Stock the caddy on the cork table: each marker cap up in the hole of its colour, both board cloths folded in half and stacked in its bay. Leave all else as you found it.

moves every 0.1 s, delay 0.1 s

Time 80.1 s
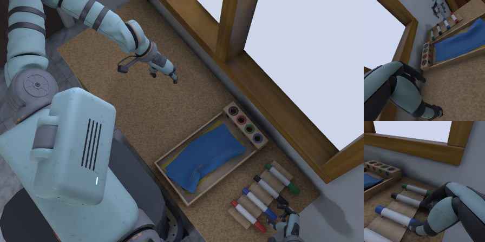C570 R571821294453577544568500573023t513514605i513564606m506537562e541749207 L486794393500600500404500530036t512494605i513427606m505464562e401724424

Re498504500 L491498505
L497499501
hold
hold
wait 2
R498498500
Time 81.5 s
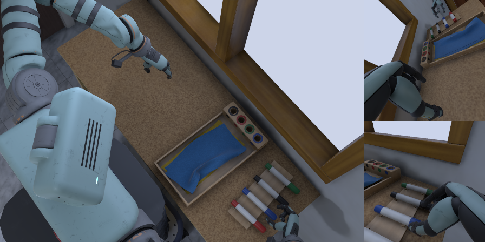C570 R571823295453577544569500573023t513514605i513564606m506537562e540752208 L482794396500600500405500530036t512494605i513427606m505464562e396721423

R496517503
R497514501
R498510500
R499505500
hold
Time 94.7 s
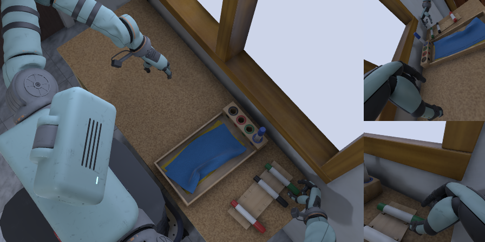C570 R588823314454577544569500573022t513516605i513564606m505536562e550759228 L482794396500600500405500530036t512494605i513427606m505464562e396721423

R499516504
R499513503
R499509501
R498505500
hold
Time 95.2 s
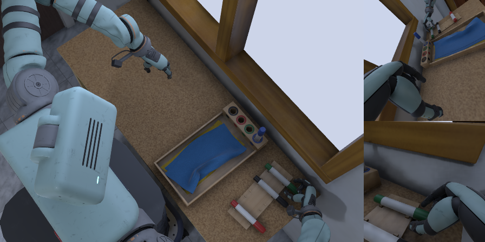C570 R588832316453577544569500573022t513516605i513564606m505536562e549764233 L483794396500600500405500530036t512494605i513427606m505464562e396721423

hold
Rt500504500i500496500
Rt500507500i500494500
Ri500493500
Rt500506500i500493500
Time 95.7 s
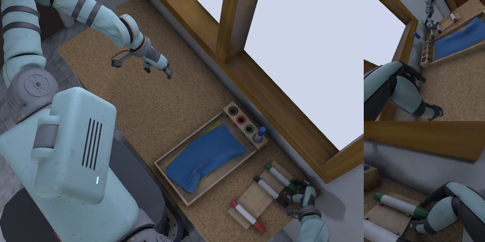C570 R588832316454577544569500573017t513519605i513561606m505536562e549765233 L483794396500600500405500530036t512494605i513427606m505464562e396721423

Rt500505500i500493500
Rt500505500i500493500
Rt500506499i500497499
Rt500503499i501494499
Rt500507498i501491497m500500499
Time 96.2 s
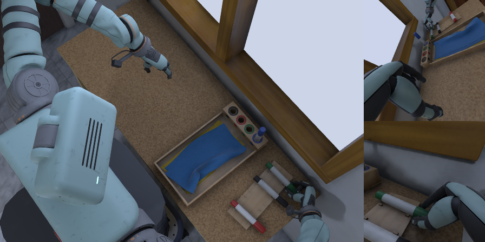C570 R588832316454577544569500573008t513525605i513554606m505536562e549765233 L483794396500600500405500530036t512494605i513427606m505464562e396721423

Rt500511497i502486496m500500497
Rt501512496
Rm500500497
Rm500500497
hold
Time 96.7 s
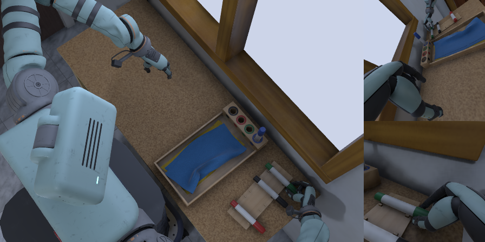C570 R588832316454577544569500573007t513525605i513553606m505537560e549765233 L483794396500600500405500530036t512494605i513427606m505464562e396721423

Rm500500497
R500497499
R499490499
R498483499m500500498
R495476499498499496500
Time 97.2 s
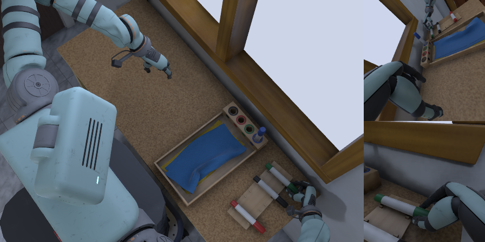C570 R588830316454577544569500573007t513525604i513553606m505537556e549764232 L483794396500600500405500530036t512494605i513427606m505464562e396721423

R491472500495497491500
R489470502493496488500m500501498
R488471504493495486500
R489475505493495487500e514453505
R490479505494496489500
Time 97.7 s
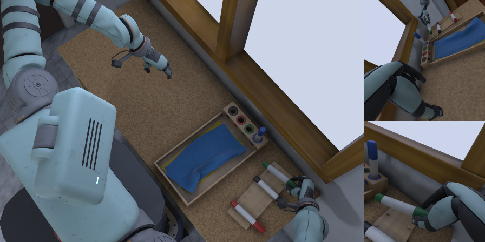C570 R583816317468589533564494577007t513525604i513553606m505538553e554745227 L482794396500600500405500530036t512494605i513427606m505464562e396721423

R489482504495496490500
R484481507493495489500
R482478510492495487500
R482477512492496485500
R482478513492496484500
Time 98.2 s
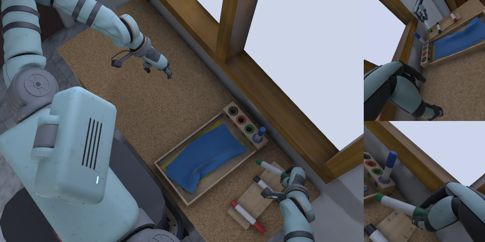C570 R577806320488597519555490583007t513525604i513553606m505538553e557731228 L483794396500600500405500530036t512494605i513427606m505464562e396721423

R481481515492495484500
R481483517492495485500
R481484518492495485500
R480485519492495484500
R480487520492495484500
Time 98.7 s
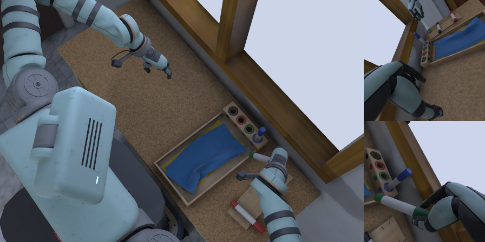C570 R568797329517599505544488589007t513525604i513553606m505538553e559734234 L483794396500600500405500530036t512494605i513427606m505464562e396721423

R481490521492495485500
R482492522492495485500
R483494523492495484500
R484496524492496484500
R486497525492496484500e498508547
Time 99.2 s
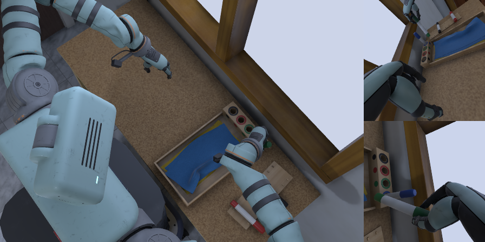C570 R559792341545589494532491594007t513525604i513553606m505538553e562739253 L482794396500600500405500530036t512494605i513427606m505464562e396721423

R487499526491495484500
R489500526491495485500
R492502525492495485500
R494504524493495486500
R498504520496497490500
